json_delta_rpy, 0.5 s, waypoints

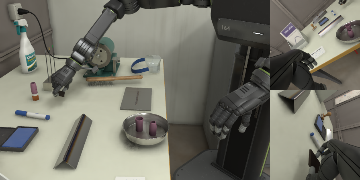R 615 -448 45, 20 -39 -90, 90 44 0, 15, tips 14 20 91, 14 58 92, 5 38 53, -9 36 47, -18 35 43. L 488 192 161, 0 0 -100, -85 53 0, 49, tips 13 -8 105, 18 -70 105, 3 -70 105, -10 -71 102, -23 -73 92. Camera 955 409 479, -59 -69 -43, -76 65 1

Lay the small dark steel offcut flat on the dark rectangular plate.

{"right": {"position": {"x": -146.9, "y": 145.2, "z": 11.9}, "rotation": {"roll": 4.7, "pitch": 3.0, "yaw": 10.2}, "grip": 0.01, "thumb": {"thumb_x": 1.7, "thumb_y": 16.9, "thumb_z": -7.1}, "index": {"index_x": 2.6, "index_y": -15.4, "index_z": -7.4}, "middle": {"middle_x": 0.0, "middle_y": 0.0, "middle_z": -0.1}, "ring": {"ring_x": 0.2, "ring_y": -0.1, "ring_z": 0.0}, "little": {"little_x": 0.5, "little_y": -0.9, "little_z": 0.6}}, "left": {"position": {"x": -0.4, "y": 0.0, "z": 0.1}, "thumb": {"thumb_x": 0.1, "thumb_y": 0.6, "thumb_z": 0.1}, "index": {"index_x": 0.0, "index_y": -0.8, "index_z": -0.3}, "ring": {"ring_x": 0.0, "ring_y": 0.2, "ring_z": 0.1}, "little": {"little_x": 0.1, "little_y": 0.0, "little_z": 0.0}}}
